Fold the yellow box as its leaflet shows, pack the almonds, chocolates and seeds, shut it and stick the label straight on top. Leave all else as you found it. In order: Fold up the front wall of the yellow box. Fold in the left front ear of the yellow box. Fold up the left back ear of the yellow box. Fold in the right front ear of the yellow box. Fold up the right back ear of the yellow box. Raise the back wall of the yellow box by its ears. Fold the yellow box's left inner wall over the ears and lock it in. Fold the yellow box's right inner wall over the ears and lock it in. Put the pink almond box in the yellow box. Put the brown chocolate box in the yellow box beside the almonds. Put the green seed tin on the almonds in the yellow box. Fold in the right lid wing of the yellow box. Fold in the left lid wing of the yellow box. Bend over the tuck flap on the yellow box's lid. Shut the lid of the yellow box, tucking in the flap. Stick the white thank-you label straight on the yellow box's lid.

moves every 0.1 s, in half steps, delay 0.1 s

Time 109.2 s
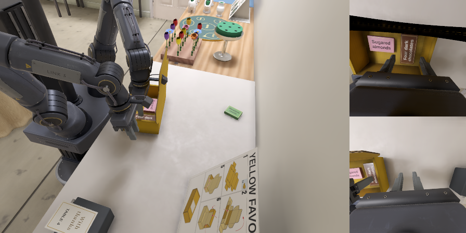C547 R471640354520598497487500401025e385559353 L473651399500600499489500401067e446561466

L505430591494518483500
L505432602494520483500
L507434603494520483500
L506434605494520481500
L506432605494520481500
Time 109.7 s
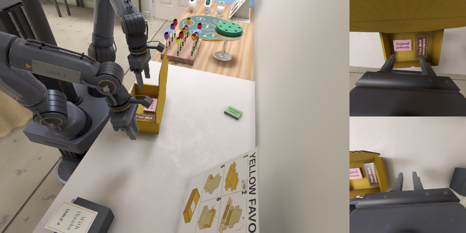C547 R471640354520598497487500401025e385559353 L474632421513599492474496404067e431557493

L504432604494522481500
L508436601494520481500
L514438597494516483500
L529448583495510485500
L550464567495502490500
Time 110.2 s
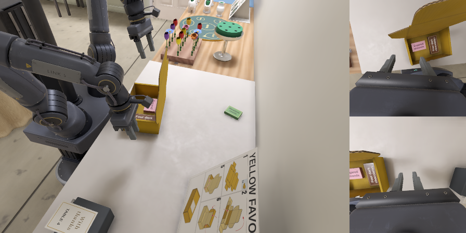C547 R471640354520598497487500401025e385559353 L477613450529594481455496411067e407565520

L573482550494492493500
L595496533494482498500
L608508514496478499500
L613518499496480499500
L611528481496488499500
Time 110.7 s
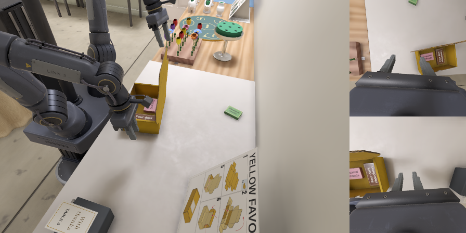C547 R471640354520598497487500401025e385559353 L497611460534592480464494407067e412562514

L608534467497496497500
L603540452499504496500
L600544443499510496500
L596546435500514494500e589508426
L594546434500516494500
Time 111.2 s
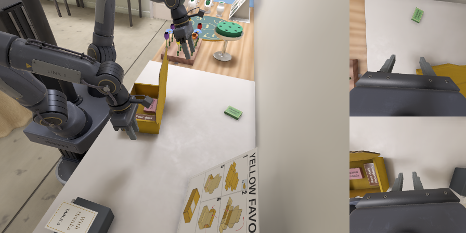C547 R472640354520598497487500401025e385559353 L526620451536591480465493407067e434559497

L593544432500516494500
L594546434500514494500
L595548433502516494500
L592546434502516494500
L593546432500516494500
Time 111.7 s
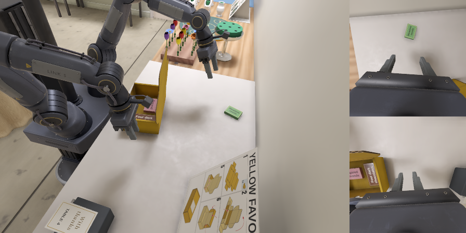C547 R472640354520598497487500401025e385559353 L554634432537590476451497413067e464571476

L595546433499516496500
L589550437499514496500
L576556445499512496500
L551556461499508496500
L525558477
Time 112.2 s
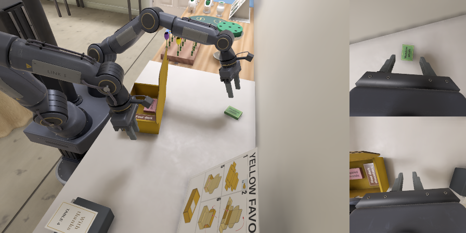C547 R472640354520598497487500401025e385559353 L577647417536589472440499420067e484594463

L507540494
L498522499
hold
hold
hold
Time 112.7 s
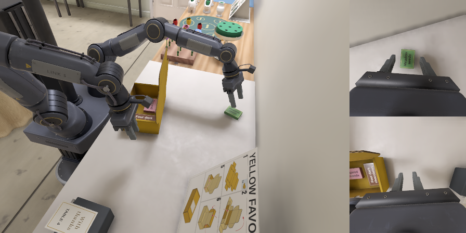C547 R471640354520598497487500401025e385559353 L579655416537588472439500420067e485596462

hold
L498512499
L498528499
L498544499
L498548499
L498546499
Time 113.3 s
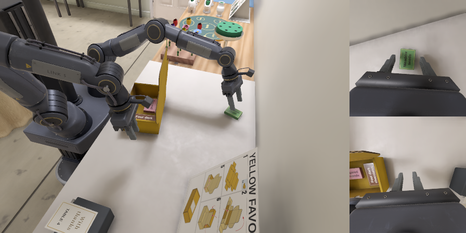C547 R471640354520598497487500401025e385559353 L579660415537588471440500420067e485597462

L497540501
L497530501
L497520501
L497512501
hold
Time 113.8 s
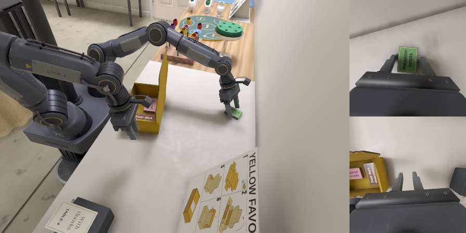C547 R472640354520598497487500401025e385559353 L579670415537588471439500420067e487600462

hold
hold
L499496502500500500495
hold
hold
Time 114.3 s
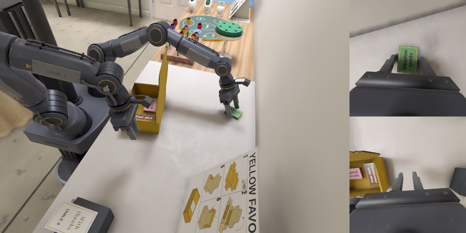C547 R471640354520598497487500401025e385559353 L579671415537588472439500420067e487600462

L498500499
L498498499500500500495
hold
L497498501501500498495
hold
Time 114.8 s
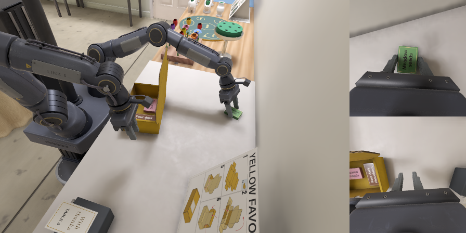C547 R472640354520598497487500401025e385559353 L579671415537588472439500420053e487600462

L497498501500500500495
hold
hold
hold
L499480502
L497460503
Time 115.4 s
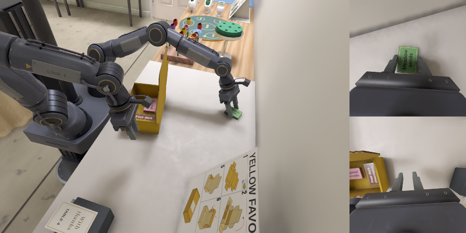C547 R472640354520598497487500401025e385559353 L579671415537588472439500420053e487600462

L488440510499498497500
L475430523499496497500
L452424544499494496500
L435428561499490496500
L425426571498488495500
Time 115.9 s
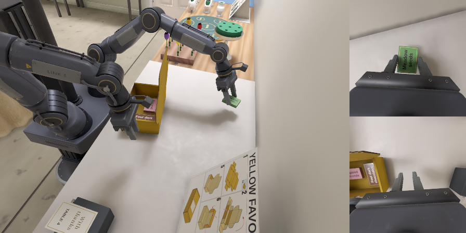C547 R471640354520598497487500401025e385559353 L570652424542587473443501418053e476582470

L423428572499488496500
L423430570499490496500
L424432568499490496500
L418432566499488496500
L413434562501488498500
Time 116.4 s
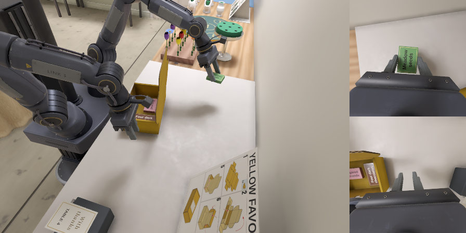C547 R471640354520598497487500401025e385559353 L552636440548584476451503413053e457566482

L408436558499490502500
L407442551498492506500
L403448543499494508500
L396450539498494510500
L390452534500494513500
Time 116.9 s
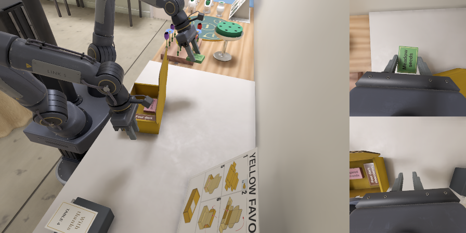C547 R471640354520598497487500401025e385559353 L527621454547586479458500409053e432558498

L383456528499494515500
L384462519498496516500
L386468514498496518500
L397480503499494515500
L410494488500494513500
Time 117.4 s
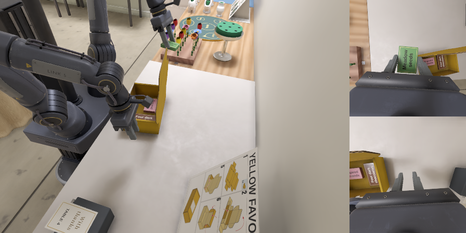C547 R471640354520598497487500401025e385559354 L497611460537591479464493407053e412562514

L426508475501492509500
L439520463502490505500
L453534449502488501500
L466546436503488497500
L481558425502486494500
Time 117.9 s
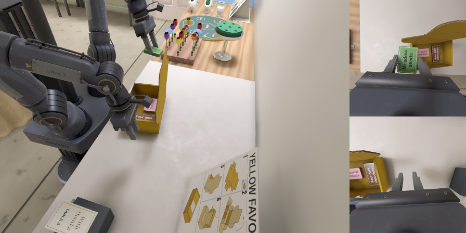C547 R471640354520598497487500401025e385559353 L481617450535592483473493404053e408564519

L492568416503486491500
L497578409504484489500
L498576412503484491500
L499578423502488490500
L497578437501490492500
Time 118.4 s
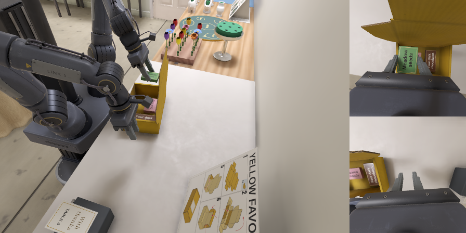C547 R471640354520598497487500401025e385559353 L479636428544590493486499401053e424558503

L498568465e536494432
L498552489e515498459
L497528501
hold
hold
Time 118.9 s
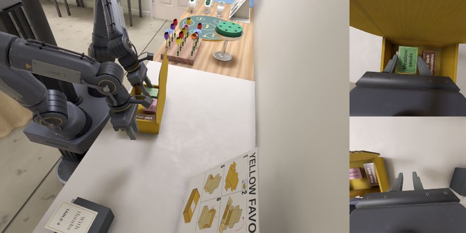C547 R471640354520598497487500401025e385559353 L479650422546588494489499401053e433557488

hold
L500512500
L500528500501498498500
L499544502
L499552502
L499548502
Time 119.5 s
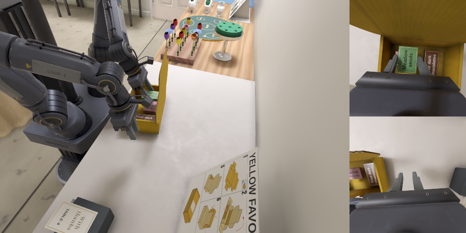C547 R471640354520598497487500401025e385559353 L479656421547588495490500401053e435557485

L497538501
L497526501
L497518501
hold
hold
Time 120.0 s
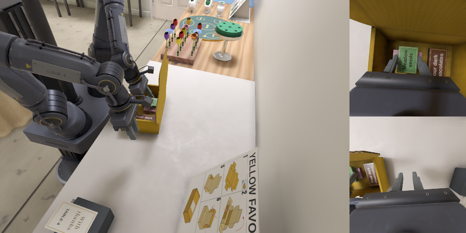C547 R472640354520598497487500401025e385559353 L479666422547588495490500401053e438558477

L499498502
hold
R499498502500500500475 L499498502502500501513
R501498503501494496500
R505496504502488494500 L497500501500500500500
R508494503502482490500
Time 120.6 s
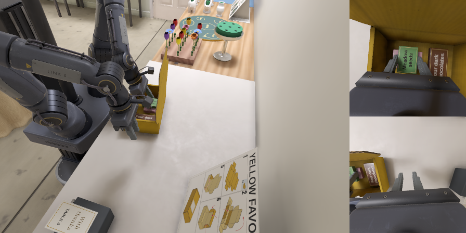C547 R472640354521598498489500401025e385559353 L480666422547588496490501401053e439558477

R509494503502478488500 L497496501
R509494505504478489500 L497482501
R511494506504478489500 L499464502
R511494506502476488500 L499442502
R511494506502476488500 L497424501
